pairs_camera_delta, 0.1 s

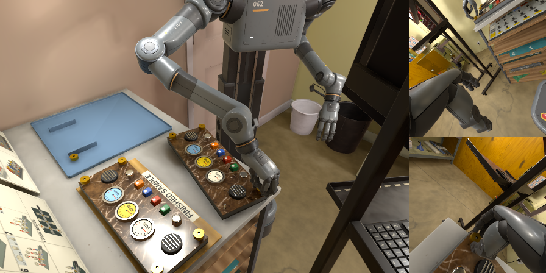R 172 153 808, -2 80 60, 73 42 -54, 18, tips 14 27 123, 25 62 124, 6 61 124, -13 40 64. L 514 -22 1195, -2 80 60, 27 -57 77, 80, tips 17 2 123, 28 -94 124, 6 -95 125, -17 -96 121. Base. Camera 1533, 1 -80 -60

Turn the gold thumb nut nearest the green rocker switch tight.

R: position x=-1 y=+0 z=+0 rotation rx=-0.5 ry=+16.4 rz=+11.9 grip=-15 thumb thumb_x=+7 thumb_y=+35 thumb_z=-15 index index_x=-1 index_y=-18 index_z=-7 middle middle_x=+0 middle_y=-18 middle_z=-9 ring ring_x=+0 ring_y=+0 ring_z=-3 | L: grip=+1 thumb thumb_x=+0 thumb_y=+0 thumb_z=+0 middle middle_x=+0 middle_y=+1 middle_z=+0 ring ring_x=+0 ring_y=+0 ring_z=+0 | base forward=+0 left=+0 turn_left=+0.0
